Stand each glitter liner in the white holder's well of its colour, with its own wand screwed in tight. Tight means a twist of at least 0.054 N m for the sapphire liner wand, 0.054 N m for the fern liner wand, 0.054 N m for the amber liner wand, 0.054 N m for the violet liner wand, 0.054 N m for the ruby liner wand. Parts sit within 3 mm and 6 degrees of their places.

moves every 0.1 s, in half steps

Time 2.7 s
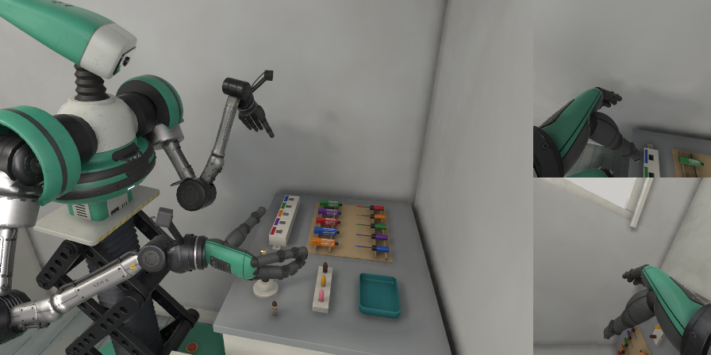C525 R504587381581482556559531425096t515488623i521606624m504606625r487607622l472604602e372618365 L498583529547587512525500403096t515512623i521394624m504394625r487393622l472396602e445614477

hold
R500496500e501506516 L500496500e503504520
R500486500e505512540 L498488500e505498530
R498476500e506508558 L498478502e502484522
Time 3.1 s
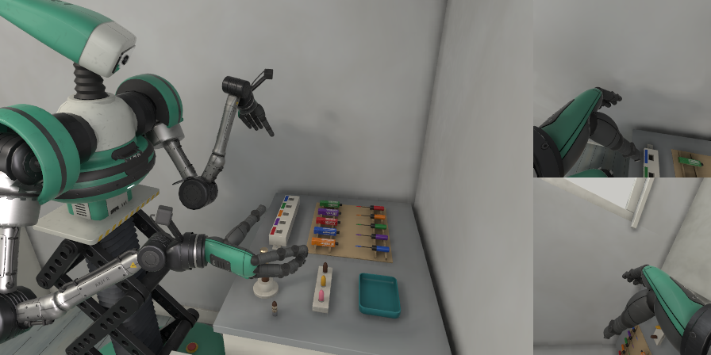C525 R504585381581482557559531425096t515488623i521606624m504606625r487607622l472604602e373619369 L498581529547587512525500403096t515512623i521394624m504394625r487393622l472396602e446615480

R498468500e507498564 L498470502e495470509
R498466500e509490561 L498466500e493464505
R500468500e510484559 L500466500e490464504
R500472500e510484555 L500470500e490468504
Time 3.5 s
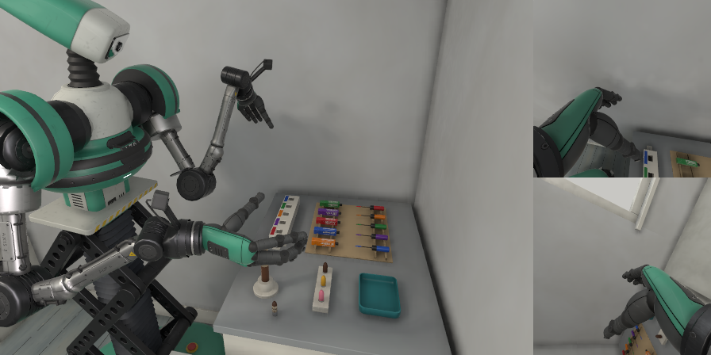C525 R504579381580482557559531426096t515488623i521606624m504606625r487607622l472604602e375618381 L498575529547587512525500403096t515512623i521394624m504394625r487393622l472396602e445608481

R502478500e511486551 L502476500e492474503
R502488500e512496547 L502488500e494486503
Re510502537
hold
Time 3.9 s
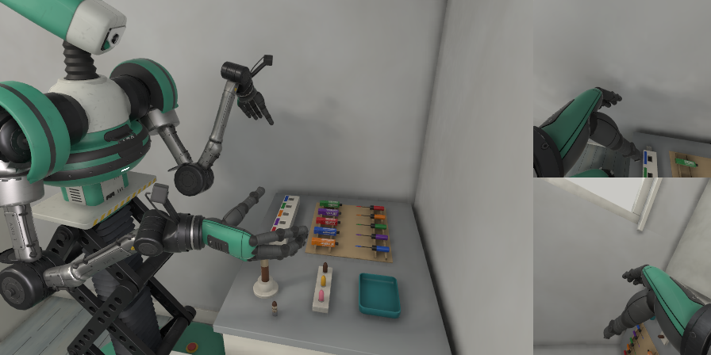C525 R504576381581482557559531426096t515488623i521606624m504606625r487607622l472604602e377616390 L498573529547587512525500403096t515512623i521394624m504394625r487393622l472396602e444604482

hold
hold
hold
B500500498
B500499488
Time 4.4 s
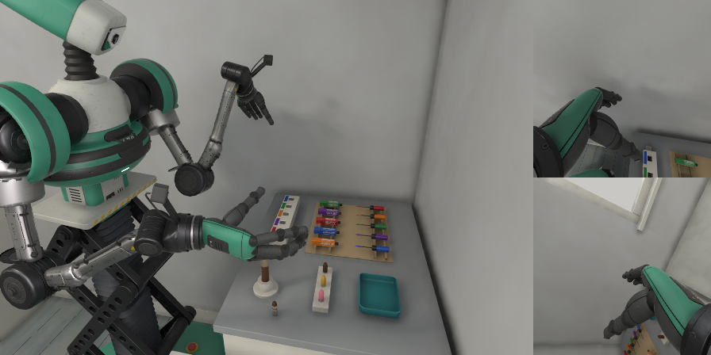C525 R504576381581482556559531425096t515488623i521606624m504606625r487607622l472604602e377616390 L498573529547587512524500403096t515512623i521394624m504394625r487393622l472396602e444604482

B500497473
B500496457
B500495444
B500494434
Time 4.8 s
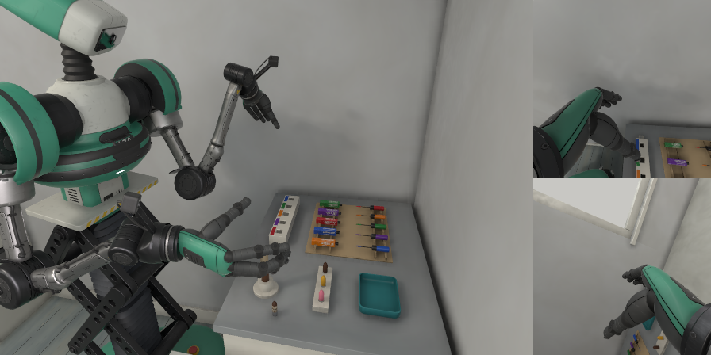C525 R495576367586482547551531419096t515488623i521606624m504606625r487607622l472604602e369616391 L505573515548587506514500401096t515512623i521394624m504394625r487393622l472396602e446604474

B501493427
B501493424
B500493425
B500494431
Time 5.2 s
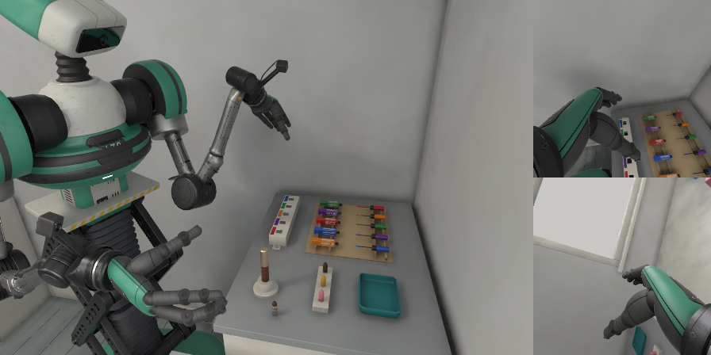C525 R473577345594482529533531411096t515488623i521606624m504606625r487607622l472604602e355616393 L514573487548587496493500400096t515512623i521394624m504394625r487393622l472396602e447604459

B500495440
B500496452
B500497468
B500498485
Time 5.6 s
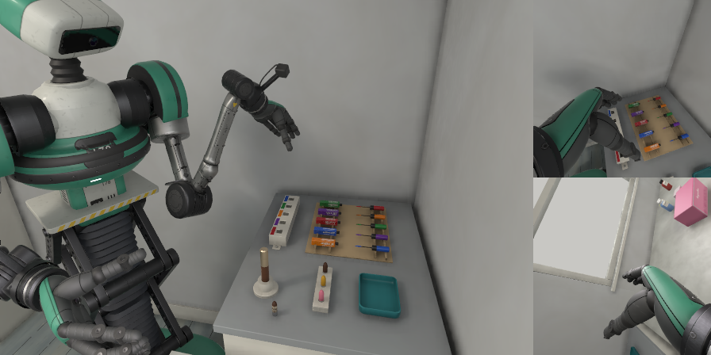C525 R456576332597482515520531407096t515488623i521606624m504606625r487607622l472604602e345616397 L516572467548587490479500402096t515512623i521394624m504394625r487393622l472396602e446604449

hold
hold
hold
hold
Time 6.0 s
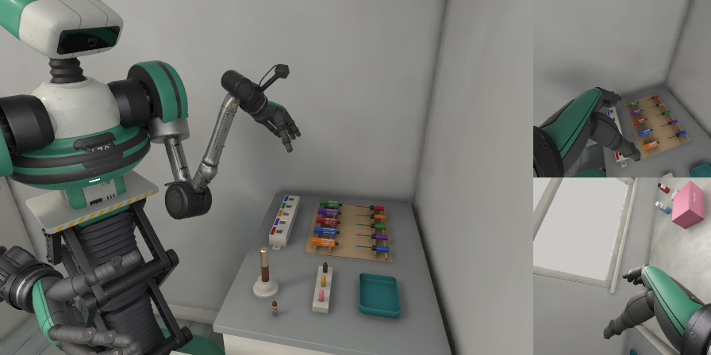C525 R455576332597482515519531407096t515488623i521606624m504606625r487607622l472604602e345616397 L516572467547587489479500402096t515512623i521394624m504394625r487393622l472396602e446604449

Li501500500r500507501l500501501
Li502500500m501500500r500533498l502518507
Lm502500500r502562474l505549500
Li502500500r502556453l507563474
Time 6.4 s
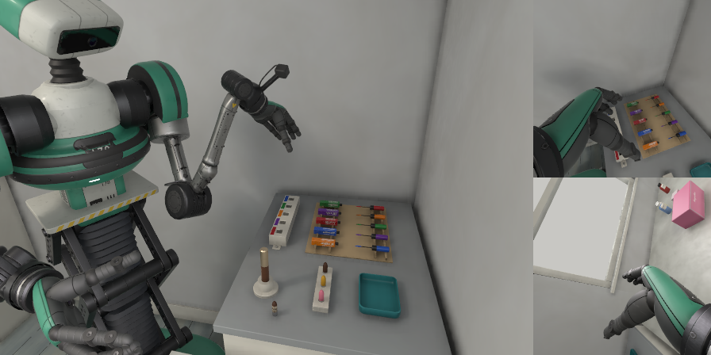C525 R455576332597482515520531407096t515488623i521606624m504606625r487607622l472604602e345616397 L516572467548587489479500402096t515512623i523395624m505394625r487428618l474416609e446604449

Lr503532451l505545454
Ll503517458
Lr500501490l500501479
Ll501500496
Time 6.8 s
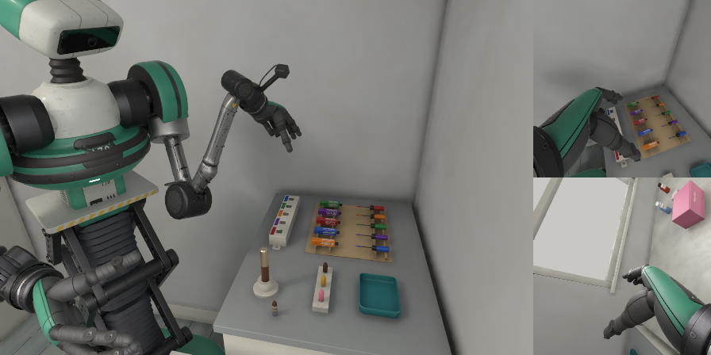C525 R455576332597482515520531407096t515488623i521606624m504606625r487607622l472604602e345616397 L516572467547587489479500402096t515512623i524395624m506394625r490460570l478461562e446604449

L502504500t500495501i500508501m500505500r500500496l501500498
L504510501502498500500t500490501i500514501m500511500e500508514
L514520502504498501500t500489501i500514501m500512500l500499498e502514526
L530528499506500499500t500487500i500511500m500512500e508518535
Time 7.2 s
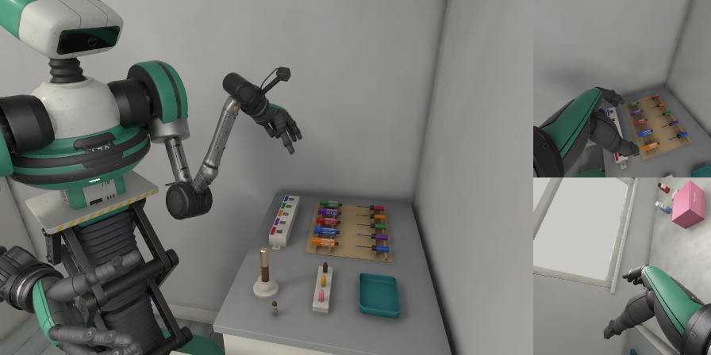C525 R455576332597482515520531407096t515488623i521606624m504606625r487607622l472604602e345616397 L517574467548588491479501402083t515503624i524408626m506403625r490460566l479461560e446606451

L546538496506502499500t500488500i500511500m500512500e511520543
L556548492506504499500t500487500i500511500m500512500e520522555
L559554492506506501500t500486500i500511500m501512500e523520563
L560564494505506503500t500488500i500512500m501512500e521516561
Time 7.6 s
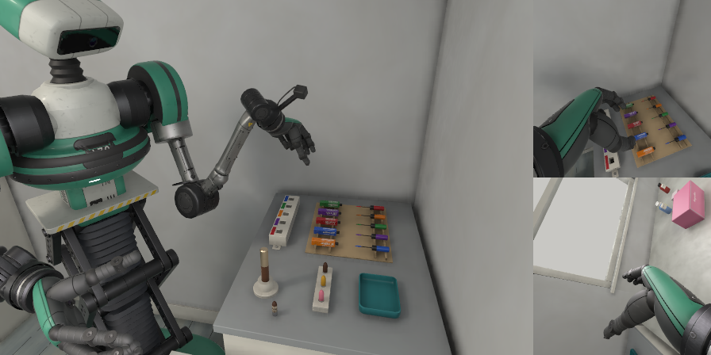C525 R455576332597482515520531407096t515488623i521606624m504606625r487607622l472604602e345617397 L527584465547588494477506403054t515488624i524421626m506418625r490460566l479461560e450610462

L556570496503504506500t500490500i500511500m500512500e510510543
L552574497501504508500t500491500i500506500m500507500
L546576498502504510500t500498500i500504500m500505500
L543578501500502512500t500497500m500503500
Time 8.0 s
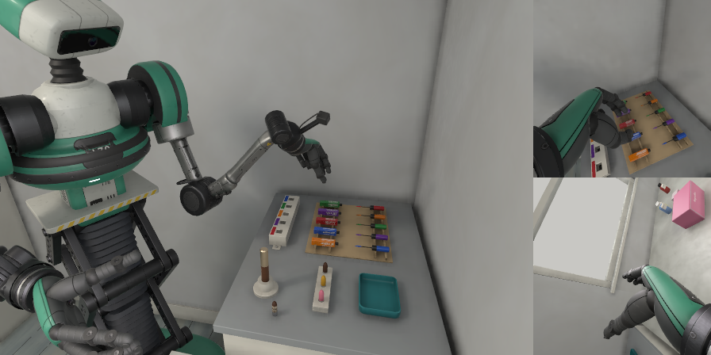C525 R455576332597482515520531407096t515488623i521606624m504606625r487607622l472604602e345616397 L538599465542591495474507404033t515477624i524431626m506429625r490460566l479461560e451611468

L539582503501500516500t500499500m500501500
L536584506501500518500t500491499i499505499m500504499r500499498l500500499
L530584509501500520500t500499500i500500499m500501500r500499500l501500500
L524584510502498522500t500499500i500499500e517496505
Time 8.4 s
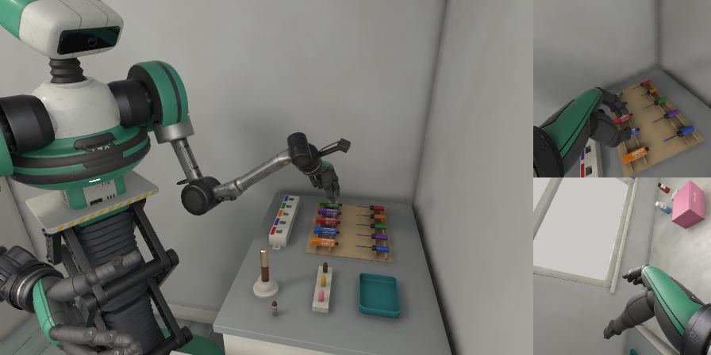C525 R455576332597482515520531407096t515488623i521606624m504606625r487607622l472604602e345616397 L545616466530595496474504404024t515473624i523435625m506432625r490460565l479461559e452611468

L518580511502498526500r500500501l500500501
L512572512503498528500
L506562509502498526500
L501550508502498524500
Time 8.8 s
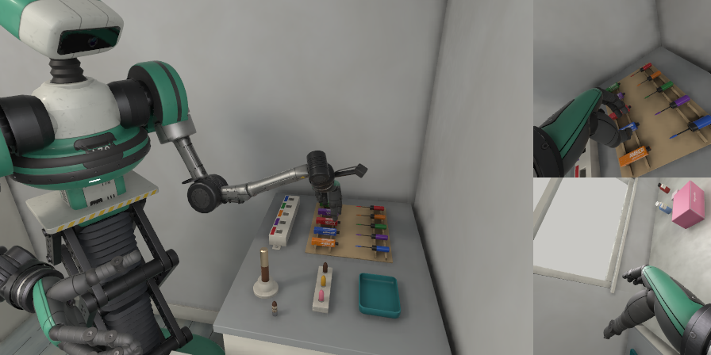C525 R455576332597482515520531407096t515488623i521606624m504606625r487607622l472604602e345617397 L547631468512599498475501403028t515474624i524432626m506432625r490460566l478461560e457609468

L499536506504498522500e518488489
L497526505503498518500e516488489
L496518503502500514500e513490492
L498514502502500510500e510494498
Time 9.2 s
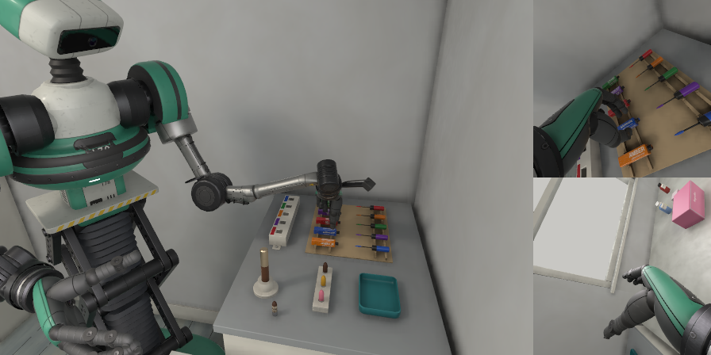C525 R455576332597482515520531407096t515488623i521606624m504606625r487607622l472604602e345616397 L546638469499600501476500403028t515474624i524432626m506432625r490460566l478461560e460607466

L498508502501500508500
hold
hold
hold
hold
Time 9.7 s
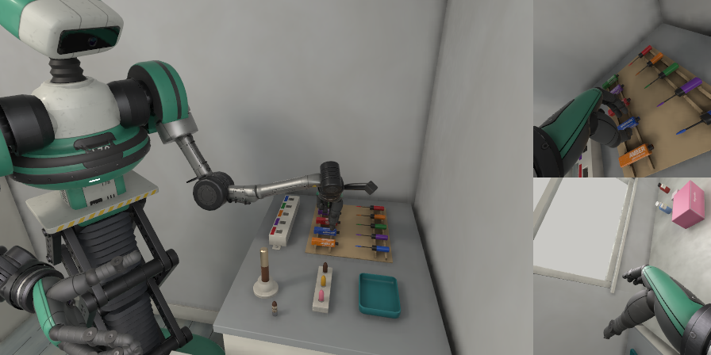C525 R455576332597482515520531407096t515488623i521606624m504606625r487607622l472604602e345616397 L546639470496600501476500403028t515474624i524432626m506432625r490460566l478461560e461607466

L500510502
L502522502500500498500
L502530502
L500528500t500497500i500503500m500503500
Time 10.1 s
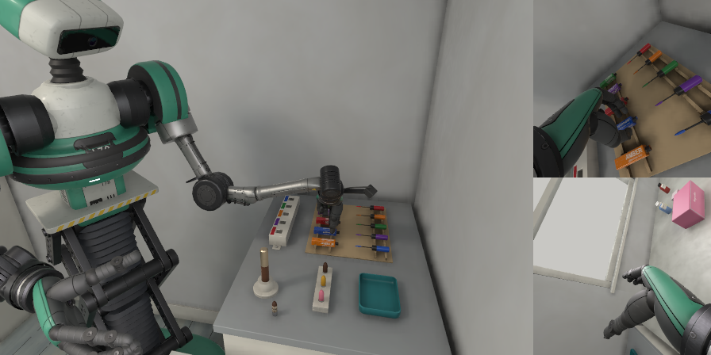C525 R455576332597482515520531407096t515488623i521606624m504606625r487607622l472604602e345616397 L546642470496600501476500403028t515474624i524432626m506432625r490460566l478461560e460607466

L500520500t500495500i500506500m500505500
L500512500m500505500
L500506500t500496500i500506500m500505500
Lt500496500i500506500m500505500
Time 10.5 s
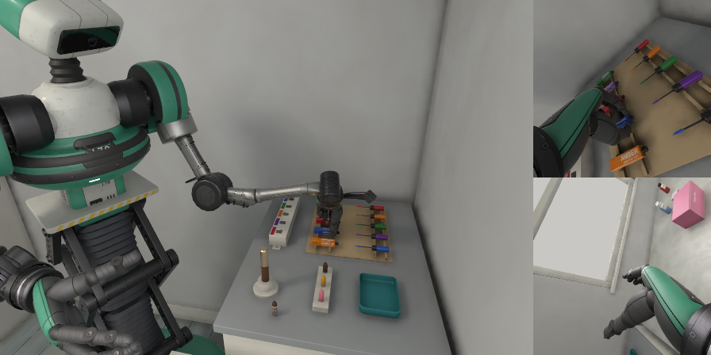C525 R455576332597482515520531407096t515488623i521606624m504606625r487607622l472604602e345616397 L546645470496600501476500403017t515469624i524438626m506437625r490460566l478461560e460607466

Li500506500m500505500
Lt500500499i500502500m500501500
L500494500t501493498i499503498m500502498r500500499l501500499
L500486500t501486495i499506497m499505497r500500497l501500497
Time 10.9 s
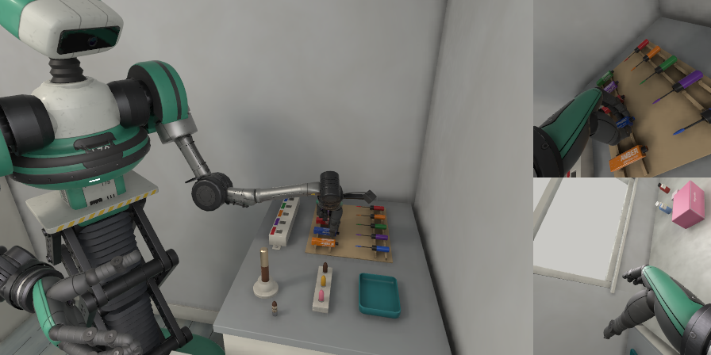C525 R455576332597482515520531407096t515488623i521606624m504606625r487607622l472604602e345616397 L546645470496600501476500403015t515470624i524441626m507439626r490460566l478461560e460608466

L500474500t502481494i498508497m499507496
L500468500t502483495r500500497l501500497
L500476500m500507497r500500497l501500497
Li499509497
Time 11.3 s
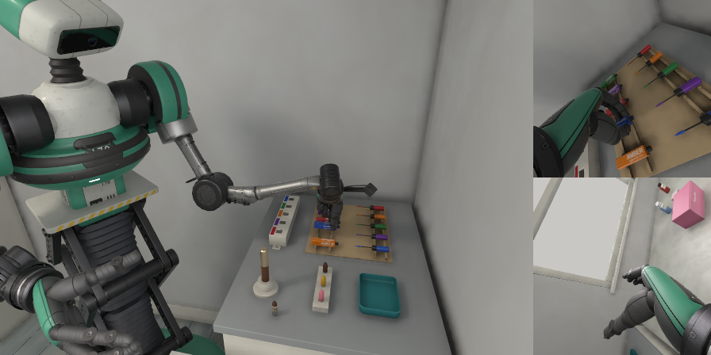C525 R455576332597482515520531407096t515488623i521606624m504606625r487607622l472604602e345616397 L546640470497600501476500403012t515467624i523440626m506440625r490460562l479461556e460607466

Lr500500497l500500498
Lt501485495r500499497l500500498
hold
L498498500501500496500r500499497l500499498
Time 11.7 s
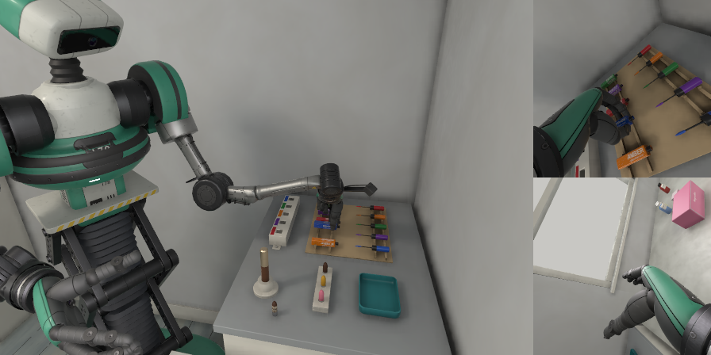C525 R455576332597482515520531407096t515488623i521606624m504606625r487607622l472604602e345616397 L546640470496600501476500403012t515467624i524441625m506440625r490459559l479461553e460607466

L496496501504500487500
L493492505506500477500
L488488510509502468500t502485495r500499499l500499499
L479486522509504460500
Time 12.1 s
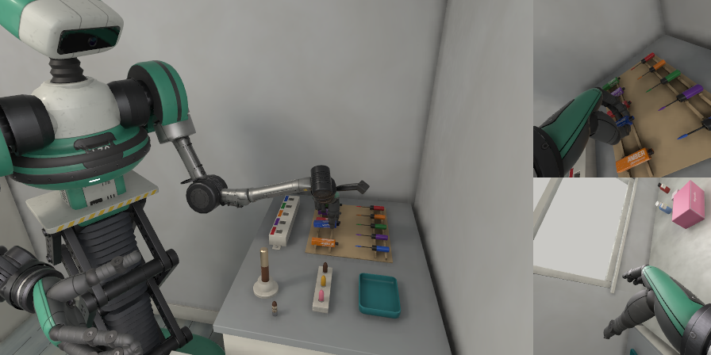C525 R455576332597482515520531407096t515488623i521606624m504606625r487607622l472604602e345616397 L545639471511599505476507403012t515467624i524441625m506440625r490459557l478459552e454610468

L471484533510504452500e421538569
L462480551509506446500r499499499l500499499e414536610
L454478565507508444500e407524642
L447480578503512445500e400502661
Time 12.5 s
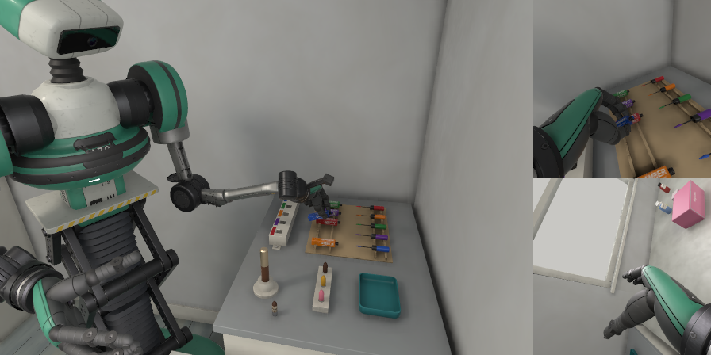C525 R455576332597482515520531407096t515488623i521606624m504606625r487607622l472604602e345616397 L540634481546588509477522405012t515467624i524441625m506440625r490458556l478458551e437617487

L440480588498514443500e401474680
L439480592492514444500e405442687
L437482594484514446500e408412674
L441486593479514449500e403402633
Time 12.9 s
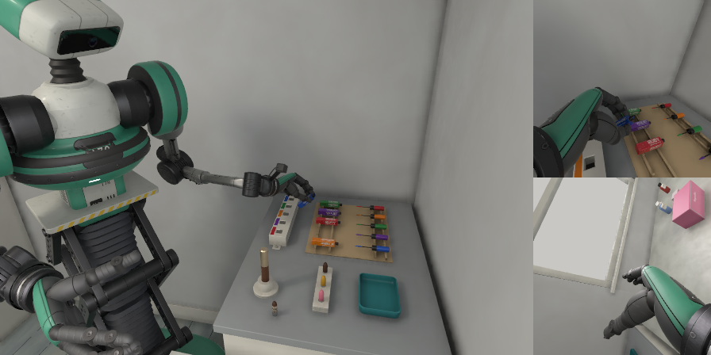C525 R455576332597482515520531407096t515488623i521606624m504606625r487607622l472604602e345616397 L529629498577564499477526406012t515467624i524441625m506440625r489458556l478458551e418607523

L444492589475512450500e411400597
L451496578471510452500e428412565
L458500564470510456500e446430542
L468506552469506463500e470452527
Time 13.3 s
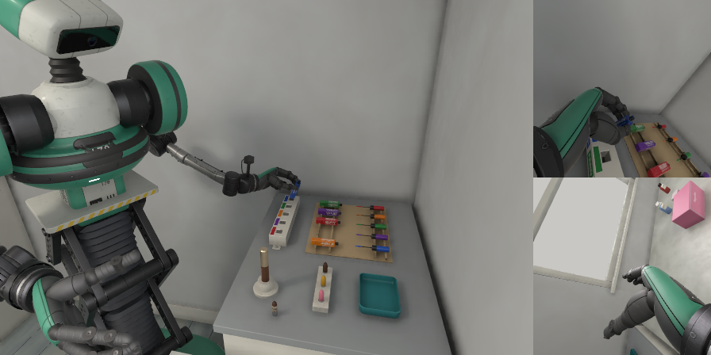C525 R455576332597482515520531407096t515488623i521606624m504606625r487607622l472604602e345616397 L520626513592534482476516404012t515467624i524441625m506440625r489458556l478458551e403589539

L476506539472504466500e487470519
L484506525475502472500e495488507
L489510516478502477500
L493510509482500481500
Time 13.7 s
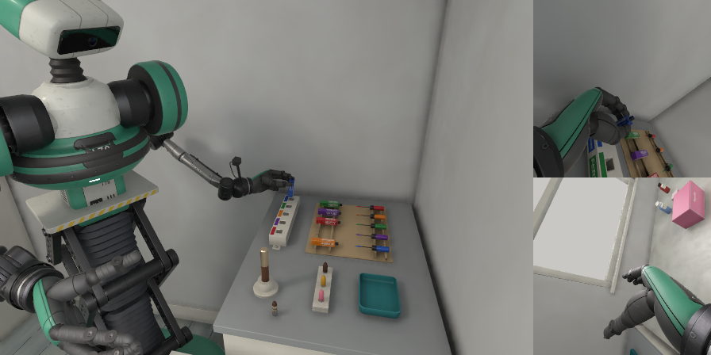C525 R455576332597482515520531407096t515488623i521606624m504606625r487607622l472604602e345616397 L517627519596511475475503403012t515467624i524441625m506440625r489458556l478458551e401586541

L497508505487500486500
L498506502490500492500
hold
hold
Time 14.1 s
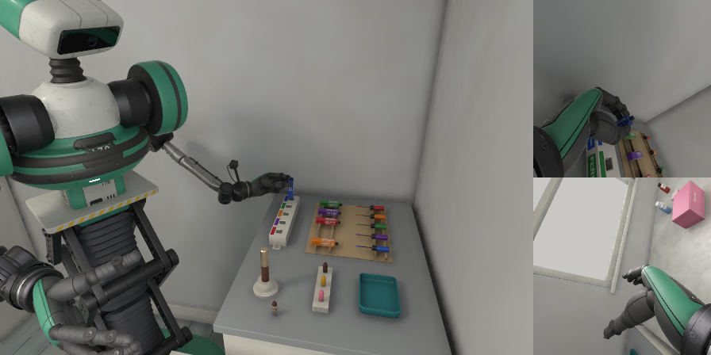C525 R455576332597482515520531407096t515488623i521606624m504606625r487607622l472604602e345616397 L516628519597503475475498403012t515467624i524441625m506440625r489458556l478458551e401587540

hold
L500500498500496500500
L501502496498492500500
L501506496498492500500
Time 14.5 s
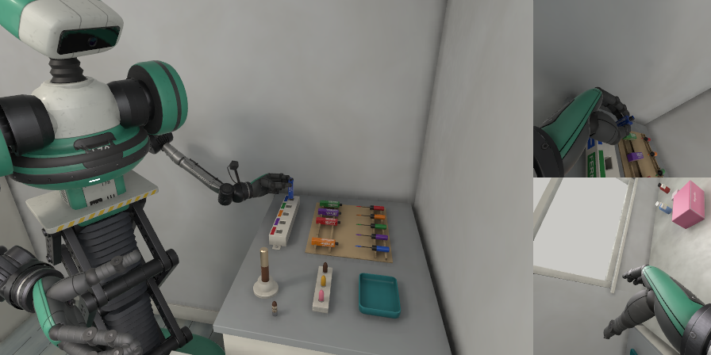C525 R455576332597482515520531407096t515488623i521606624m504606625r487607622l472604602e345616397 L516628519598503478478497402012t515467624i524441625m506440625r489458556l478458551e401588539

L502512498
L500516500
L500518502
L500520500
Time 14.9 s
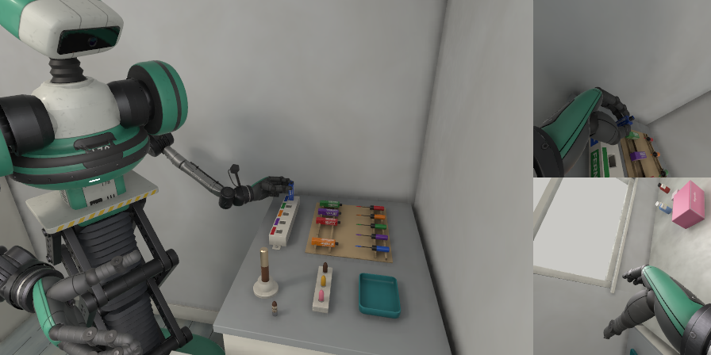C525 R455576332597482515520531407096t515488623i521606624m504606625r487607622l472604602e345616397 L516631519598503479479497402012t515467624i524441625m506440625r489458556l478458551e402590537

L500524500
L500522500
L500518500
L500510500
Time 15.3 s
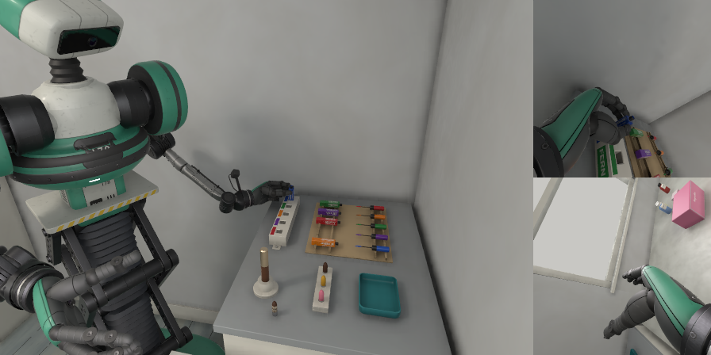C525 R455576332597482515520531407096t515488623i521606624m504606625r487607622l472604602e345616397 L516636519598503479479497402012t515467624i524441625m506440625r489458556l478458551e403592536

hold
hold
Lt501492498i499505499m500503499
L500500500500498500500t499500500i500501500m500501500
Lt500501500i500499500m500499500
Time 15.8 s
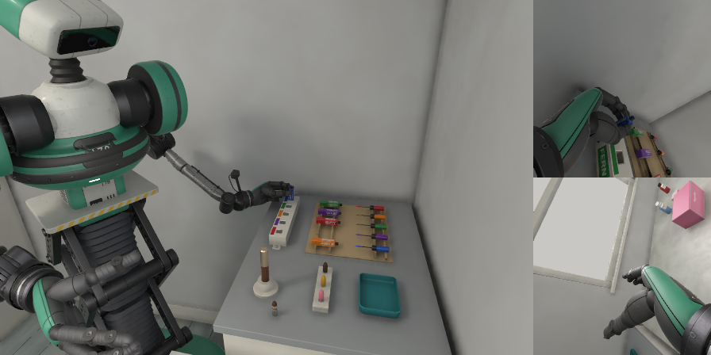C525 R455576332597482515520531407096t515488623i521606624m504606625r487607622l472604602e345616397 L516636519598503479479497402013t515468624i524440626m507439625r489458556l478458551e403593536

L500498500t500501500i500498500m500498500e505498505
L500490500505496505500t500502500i500497500m500497500e509490515
L502480498510490512500t500502500i500497500m500497500e511490516
L505470495516482520500t500503500e507500503
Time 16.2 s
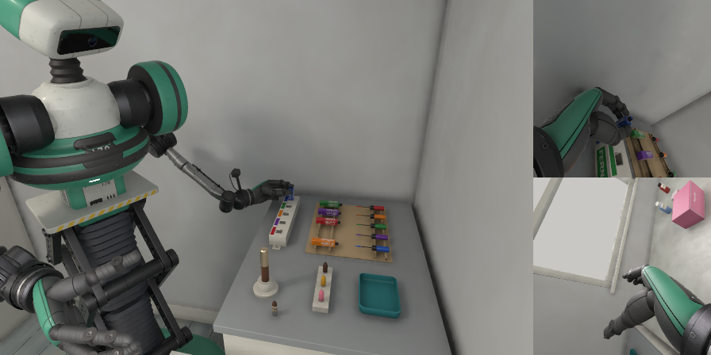C525 R455576332597482515520531407096t515488623i521606624m504606625r487607622l472604602e345616397 L516634519598507483483500401019t515470624i524437626m507436625r489458556l478458551e404591538

L511466494518478523500t500501500i500497500r500502503l500501501
L519462493521472529500t500501500m500499500r500502506l501502505
L527462489522466533500r501502506l501502504
L538466485521464539500r500500503l501502506
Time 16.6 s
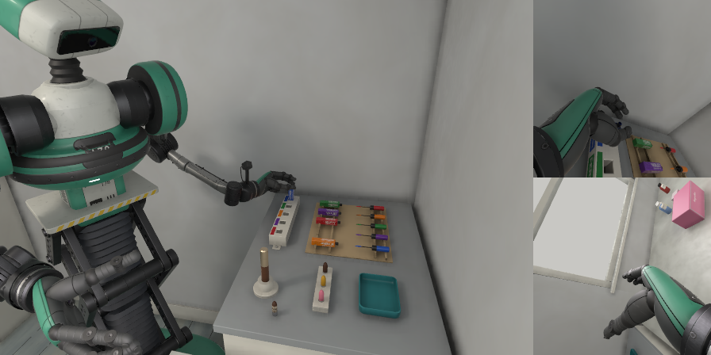C525 R455576332597482515520531407096t515488623i521606624m504606625r487607622l472604602e345616397 L519628519596527504501512401022t515472624i524434626m507435625r490460561l478460554e406597533

L548472486518464544500t500502500i499498499m500498500r500500502e578564448
L560478485512466547500t500503500m500497500r500500502l500500504
L569484486507470550500i500498500l500500502
L575494487499476553500r500500502
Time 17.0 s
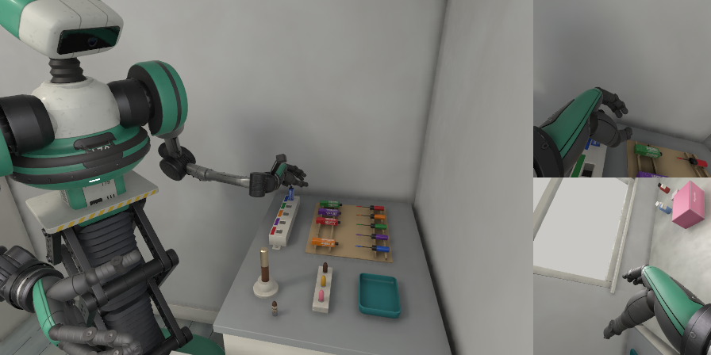C525 R455576332597482515519531407096t515488623i521606624m504606625r487607622l472604602e345616397 L530624517579554529518524405027t515474624i524433625m507432625r490460564l478461559e425609521

L579500486493484556500r500500502e615532415
L579508488488494557500r500500502e601524405
L573514489483502556500e591512405
L566518493481510554500e581498419
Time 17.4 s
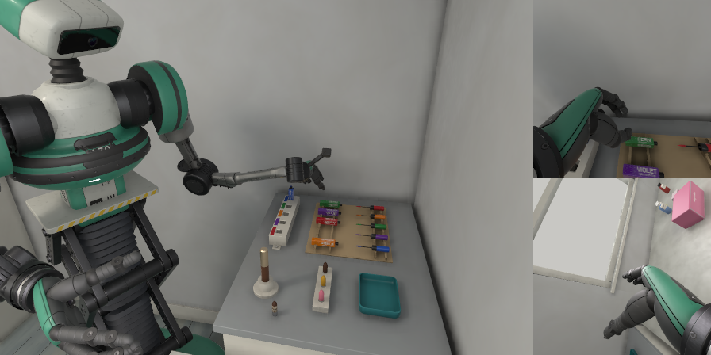C525 R455576332597482515519531407096t515488623i521606624m504606625r487607622l472604602e345617397 L544627514550582529515524404028t515475624i524432626m507432625r490460566l478461559e446614504

L558520494479518552500e573488428
L548524496480522548500e563484440
L538524497483524544500e554482448
L528522499486524537500e546482460
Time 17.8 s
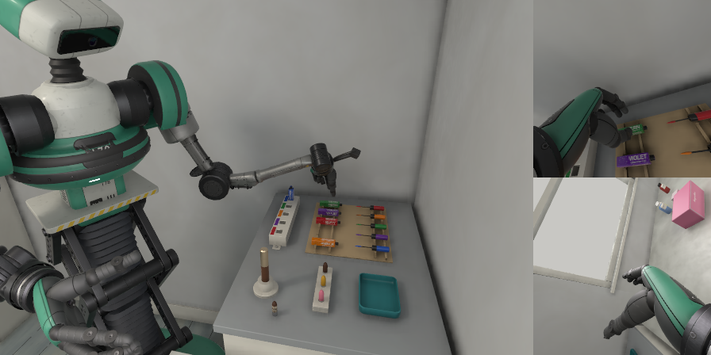C525 R455576332597482515519531407096t515488623i521606624m504606625r487607622l472604602e345616397 L553633513521597512496513401028t515475624i524432626m507432625r490460566l478461559e460611490

L522520500489522532500e537482467
L514518502492520526500e530484473
L510514500494516521500e522486476
L506514501495512515500e515490481
